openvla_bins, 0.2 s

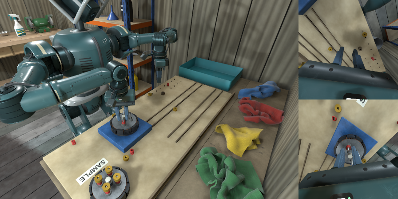R -110 73 680, 1 83 56, -100 5 -6, 22. L 52 -111 883, 0 83 55, -8 -55 83, 28. Base. Camera 567, -1 -83 -56

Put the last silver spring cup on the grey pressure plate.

132 123 92 128 154 146 76 128 128 128 128 128 128 65 128 128 128
